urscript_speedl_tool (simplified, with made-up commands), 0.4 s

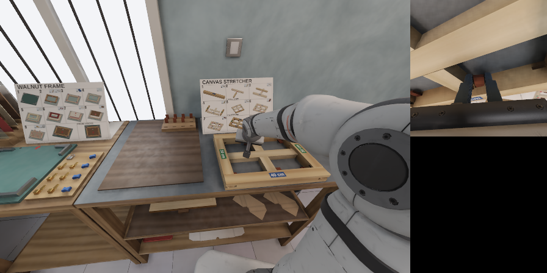R 203 431 521, 14 82 56, -97 0 25, 22. Base. Camera 461, 0 60 80, 100 0 0

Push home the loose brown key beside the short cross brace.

speedl(in_tool([0.000, -0.001, -0.042, 0.00, 0.00, 0.00]), a=5)
rq_move(205)
set_base([0.000, 0.000, 0.000])
